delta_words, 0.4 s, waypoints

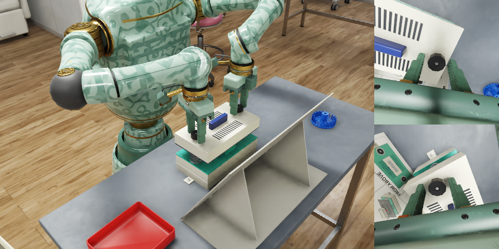R 9 577 766, 1 100 0, -47 0 88, 44. L 140 577 896, 0 100 -1, 63 1 78, 44. Base. Camera 1536, -2 58 81, 100 3 0

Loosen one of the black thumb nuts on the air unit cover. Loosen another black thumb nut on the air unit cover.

R down 1 near 1 ccw 5 close 24 L right 1 near 1 ccw 5 close 24 B500500500
